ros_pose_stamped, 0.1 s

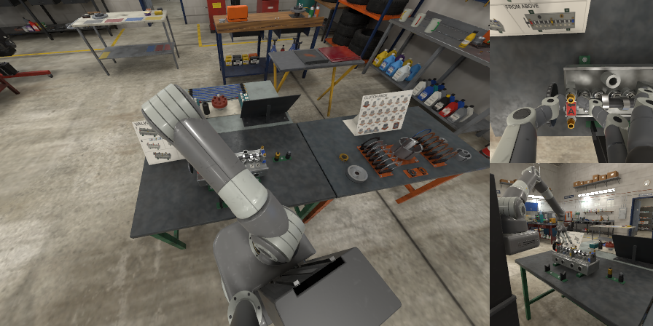R 652 122 205, 0 0 -100, -32 -95 0, 18, tips 0 -22 176, 30 118 163, 0 20 178, -30 122 159. Base. Head -26 55. Camera 5 125 960, 52 -25 -82, -44 -90 0
pose: {position: {x: 0.6520, y: 0.1220, z: 0.2045}, orientation: {x: -0.987, y: 0.162, z: -0.002, w: 0.001}}
gripper: {position: 0.0184}
thumb: {thumb_x: 0.0000, thumb_y: -0.0218, thumb_z: 0.1760}
index: {index_x: 0.0303, index_y: 0.1180, index_z: 0.1628}
middle: {middle_x: 0.0000, middle_y: 0.0199, middle_z: 0.1783}
ring: {ring_x: -0.0303, ring_y: 0.1224, ring_z: 0.1590}
base: {forward: 0.0000, left: 0.0000, turn_left: 0.000}
head: {pan: -0.459, tilt: 0.957}

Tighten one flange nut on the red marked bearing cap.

pose: {position: {x: 0.6526, y: 0.1230, z: 0.2051}, orientation: {x: -0.996, y: -0.085, z: -0.002, w: 0.001}}
gripper: {position: 0.0186}
thumb: {thumb_x: 0.0000, thumb_y: -0.0212, thumb_z: 0.1759}
index: {index_x: 0.0303, index_y: 0.1240, index_z: 0.1572}
middle: {middle_x: 0.0000, middle_y: 0.0193, middle_z: 0.1783}
ring: {ring_x: -0.0303, ring_y: 0.1245, ring_z: 0.1576}
head: {pan: -0.457, tilt: 0.958}
